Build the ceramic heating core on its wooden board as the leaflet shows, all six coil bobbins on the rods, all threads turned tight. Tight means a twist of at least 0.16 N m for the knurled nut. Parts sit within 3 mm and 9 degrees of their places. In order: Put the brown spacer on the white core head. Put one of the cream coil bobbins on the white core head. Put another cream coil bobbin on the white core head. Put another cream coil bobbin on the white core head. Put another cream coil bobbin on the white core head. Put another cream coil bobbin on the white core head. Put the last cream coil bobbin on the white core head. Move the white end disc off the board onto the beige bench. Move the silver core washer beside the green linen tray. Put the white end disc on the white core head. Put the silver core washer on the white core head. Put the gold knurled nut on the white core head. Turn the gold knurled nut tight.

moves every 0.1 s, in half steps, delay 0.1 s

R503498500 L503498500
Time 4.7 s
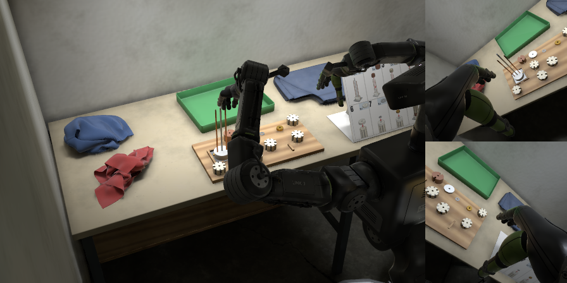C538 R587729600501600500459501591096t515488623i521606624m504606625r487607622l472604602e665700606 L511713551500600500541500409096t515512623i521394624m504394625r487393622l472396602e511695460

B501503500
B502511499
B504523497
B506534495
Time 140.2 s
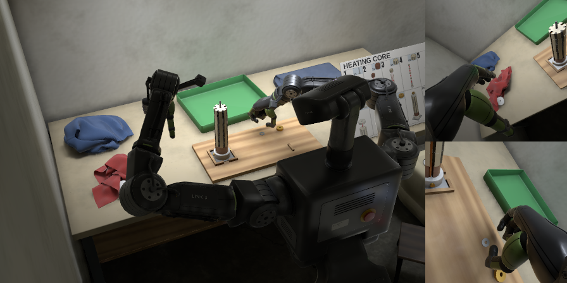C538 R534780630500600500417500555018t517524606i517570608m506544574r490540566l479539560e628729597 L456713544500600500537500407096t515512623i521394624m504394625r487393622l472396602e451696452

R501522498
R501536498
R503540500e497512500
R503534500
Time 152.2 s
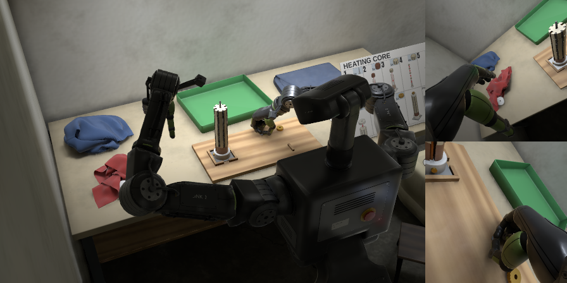C538 R534791629500600500417500555000t517538607i519551608m507544574r490540567l479539560e628733597 L456713544500600500537500407096t515512623i521394624m504394625r487393622l472396602e451696452

Rt500505500
Rt500500499i500499499
Rt501502498i501497498m500500499r500500498l500500499
R503490500t501500498i501498498
R503478500t500495501i499507500r500500499
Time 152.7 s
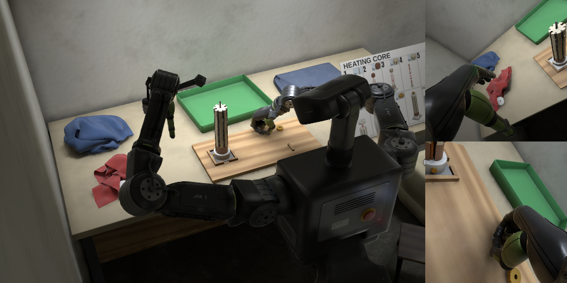C538 R534791629500600500417500555000t517539606i519551608m507544574r490540566l479539559e628733597 L456713544500600500537500407096t515512623i521394624m504394625r487393622l472396602e451696452

R502468497t500488501i498516500m500500501r500500501
R502462497t499487501i497517500l500500501
R503460500t500490500i498512500
R503466500t500493501
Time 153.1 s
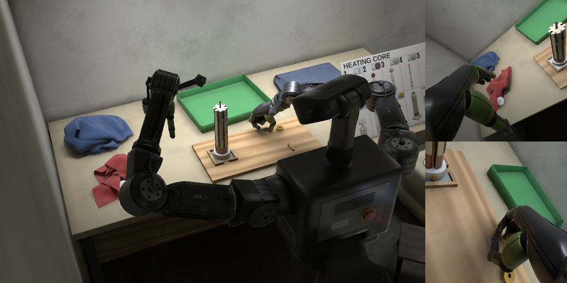C538 R534785629500600500417500555009t517530607i518564608m507544574r490540566l479539559e628731597 L456713544500600500537500407096t515512623i521394624m504394625r487393622l472396602e451696452

R503474500t500497499i500502500
hold
hold
hold
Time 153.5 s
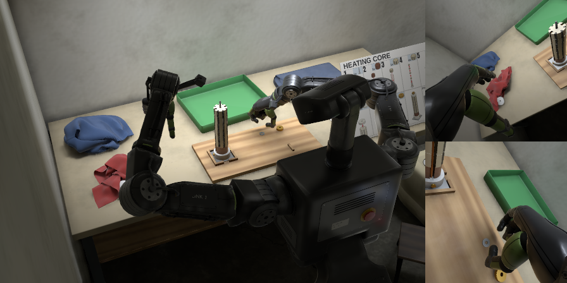C538 R534780629500600500417500555018t517524606i517570608m507544574r490540566l479539560e628729597 L456713544500600500537500407096t515512623i521394624m504394625r487393622l472396602e451696452

hold
hold
R503514500
R503532500
R503540500e499512502
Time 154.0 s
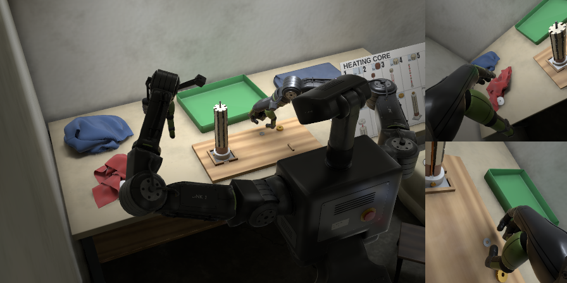C538 R534784629500600500417500555018t517524606i517570608m507544574r490540566l479539560e628730597 L456713543500600500537500407096t515512623i521394624m504394625r487393622l472396602e451696452

R503538500
R503530500
R501520498
hold
